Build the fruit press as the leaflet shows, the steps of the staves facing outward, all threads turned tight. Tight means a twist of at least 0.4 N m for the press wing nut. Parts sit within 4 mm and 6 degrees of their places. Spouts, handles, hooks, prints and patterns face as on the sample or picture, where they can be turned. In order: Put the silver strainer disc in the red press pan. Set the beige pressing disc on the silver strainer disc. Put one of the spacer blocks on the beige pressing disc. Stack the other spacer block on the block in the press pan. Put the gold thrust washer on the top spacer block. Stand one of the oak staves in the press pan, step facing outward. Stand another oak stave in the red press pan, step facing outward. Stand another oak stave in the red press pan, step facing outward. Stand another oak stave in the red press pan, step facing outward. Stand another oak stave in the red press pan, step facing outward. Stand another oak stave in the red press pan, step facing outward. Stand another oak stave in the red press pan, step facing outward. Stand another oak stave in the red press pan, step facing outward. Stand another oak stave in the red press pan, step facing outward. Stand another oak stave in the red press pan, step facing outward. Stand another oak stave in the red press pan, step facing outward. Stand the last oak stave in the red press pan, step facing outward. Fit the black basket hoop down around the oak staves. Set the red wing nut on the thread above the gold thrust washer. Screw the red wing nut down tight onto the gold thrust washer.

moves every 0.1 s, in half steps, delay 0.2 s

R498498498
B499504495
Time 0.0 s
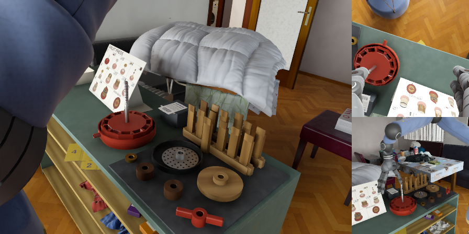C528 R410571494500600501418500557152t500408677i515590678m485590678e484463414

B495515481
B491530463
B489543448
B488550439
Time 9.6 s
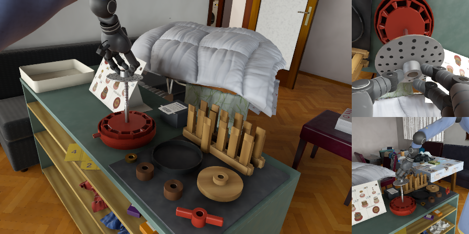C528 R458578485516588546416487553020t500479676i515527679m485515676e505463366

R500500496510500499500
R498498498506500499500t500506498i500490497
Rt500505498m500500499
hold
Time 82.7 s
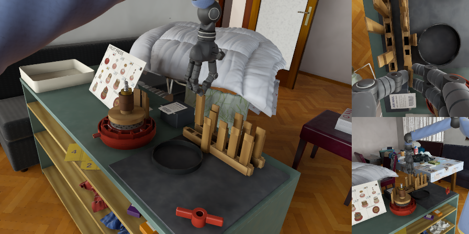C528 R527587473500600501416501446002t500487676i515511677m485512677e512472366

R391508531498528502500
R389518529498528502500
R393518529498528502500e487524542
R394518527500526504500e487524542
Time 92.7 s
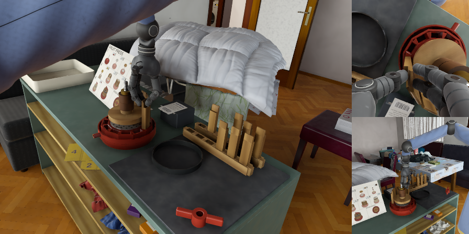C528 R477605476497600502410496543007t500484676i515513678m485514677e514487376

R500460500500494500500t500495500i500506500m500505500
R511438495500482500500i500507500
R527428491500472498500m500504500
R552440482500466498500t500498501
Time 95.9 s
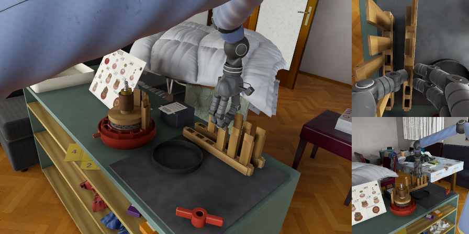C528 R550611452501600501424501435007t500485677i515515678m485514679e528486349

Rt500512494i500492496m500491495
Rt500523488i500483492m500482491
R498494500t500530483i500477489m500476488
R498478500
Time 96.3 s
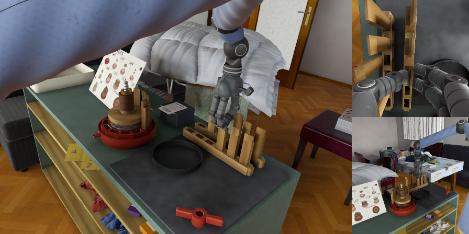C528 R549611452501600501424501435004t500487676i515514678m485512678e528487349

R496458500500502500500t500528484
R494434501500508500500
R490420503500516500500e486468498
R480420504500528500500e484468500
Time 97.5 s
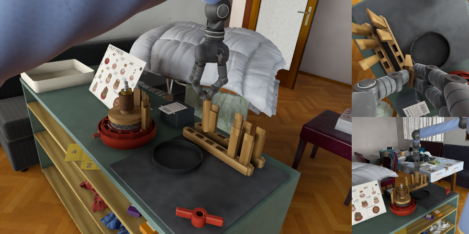C528 R530585455500600501402500480002t500488676i515513677m485512678e523476347

R421494513500536500500e494502517
R423496513500538502500e500512518
R425496513500538504500e498510518
R423496513500538502500e484490522
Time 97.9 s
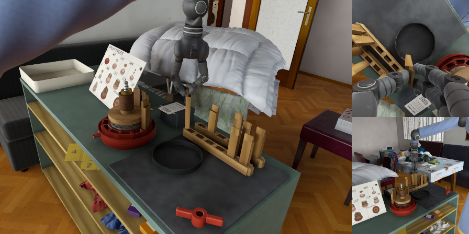C528 R514584458500600501400500507002t500488676i515513677m485512678e520472350

R423494513500538502500e479484523
R419494514500538502500e485494524
R423494513500538502500
R425496513500538502500
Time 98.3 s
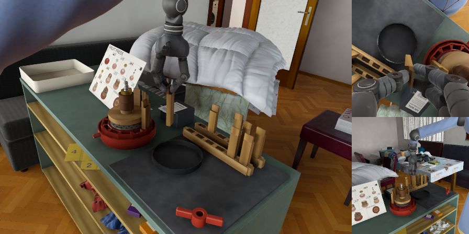C528 R498583461499600502406498535002t500488676i515513677m485512678e517470354

R425498515500536502500
R423502517500536502500
R427510515500538502500
R439526515500536502500e498528534
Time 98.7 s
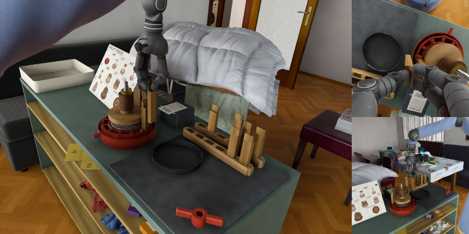C528 R482583464498600503420497559002t500488676i515513677m485512678e515472360

R453538516500532502500e500532532
R471538511500524500500
R487526508502516500500
R496512502502508500500
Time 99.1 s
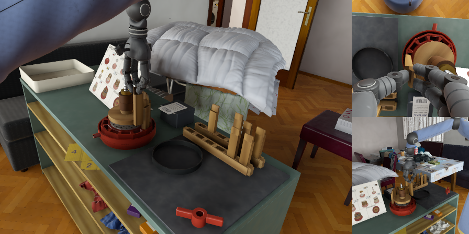C528 R470590467498600503437496578002t500488676i515513677m485512678e514477367

hold
hold
R496496502500500500500
R496498502
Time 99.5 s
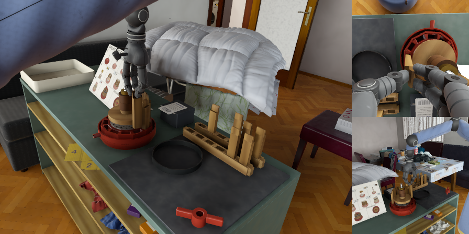C528 R470593468498600504441496581002t500488676i515513677m485512678e515480369

R498504500500496500500
R498508498502494502500
R498514498
R498516498502498500500
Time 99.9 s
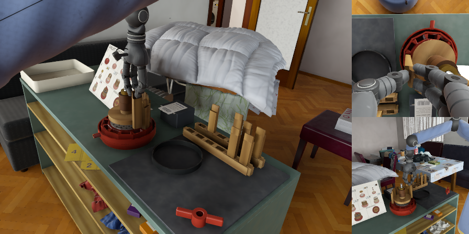C528 R470593468498600504440496580002t500488676i515513677m485512678e515480369

R496518500
R496516500
R496510500
hold
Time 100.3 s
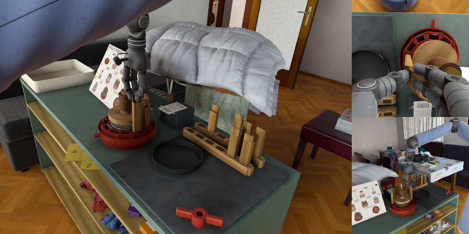C528 R470597468498600505439494579002t500488676i515513677m485512678e516483368

hold
hold
R498516500t500514494i500488496m500487495
R498532500t500501500i500499500m500499500
R498534500t500499500i500501500m500501500
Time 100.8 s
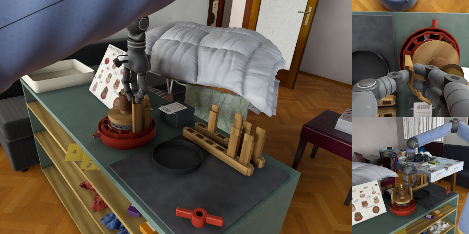C528 R470598468498600505439494579002t500488676i515513677m485512678e517484369

R496522500t500498500i500502500m500503500e501512508
R496510500t500497499i500503499m500503499
R496496500t500501499i500499499m500499499
R498478498500498500500t500494500i500506500m500506500
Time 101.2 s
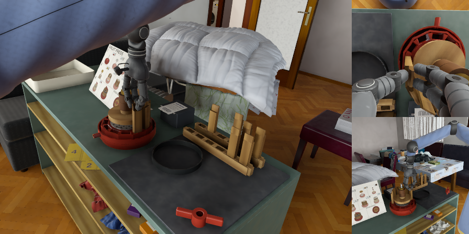C528 R470605468498600505439495579007t500485676i515515678m485515679e518487370

R502458498500494500500i500504500
R511440495500482498500t500494500i500504500
R525428491498470498500t500497500i500502500
R548438482498464500500e498456462
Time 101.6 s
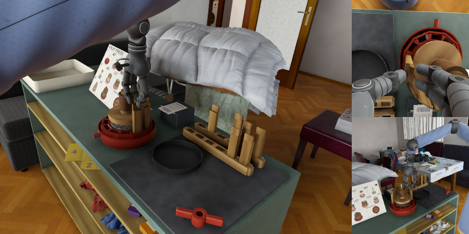C528 R471600467498600505436494577017t500480676i515520678m485519678e517485369

R568458476498462500500
R583480468500460498500
R585496468500460498500
R585506468498462498500e516494462
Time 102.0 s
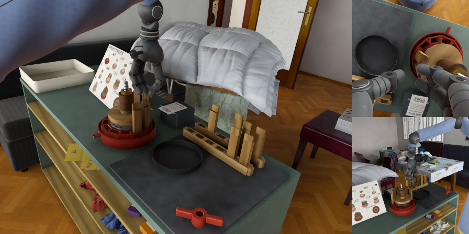C528 R482588463497600504418496557020t500478676i515521678m485521678e517476361

R583508470498462498500e512494466
R583510468500460498500e512496466
R583510468500460498500
R585510468500462496500
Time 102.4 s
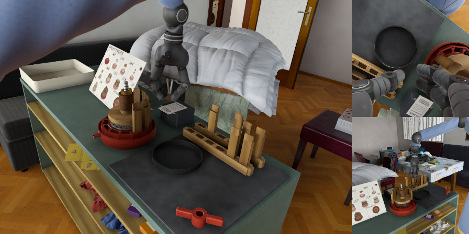C528 R501590456497600502405496531020t500478676i515521678m485521678e520474351

R585512468500462496500
R585512468500460498500
R585510468500460498500e505496477
R585510468500462496500
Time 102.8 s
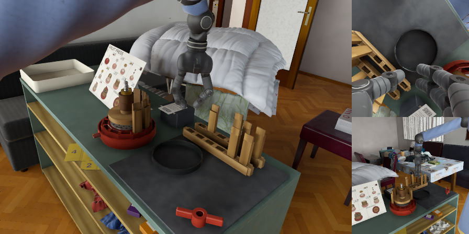C528 R520593449498600501400498502020t500478676i515521678m485521678e523473344

R583508468502462496500e516516478
R583510468502460498500e527534475
R585514466500460498500
R585512468500462496500e518528484
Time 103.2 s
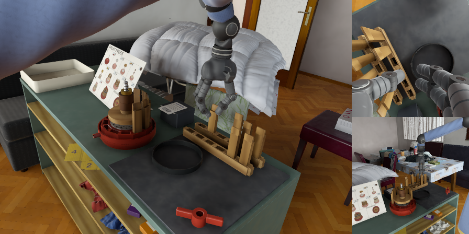C528 R539596442499600501404499473020t500478676i515521678m485521678e525474339

R581510470500462496500e520534484
R577510469500462498500
R573510471502464498500
R550514480502474496500e513526494
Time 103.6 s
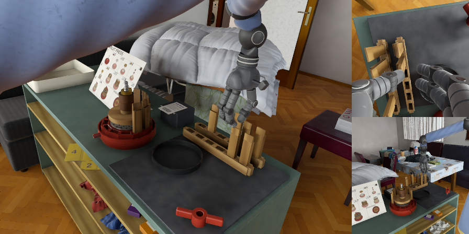C528 R557599435499600500415500447020t500478676i515521678m485521678e529479334

R527516491500482496500e518538496
R508512497500490498500e514532500
R500502500
hold
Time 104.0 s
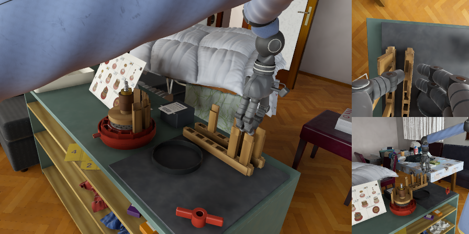C528 R567603432500600501426501433020t500478676i515521678m485521678e532484331

hold
hold
R498498500
R498508498500502500500
R496522498500506500500
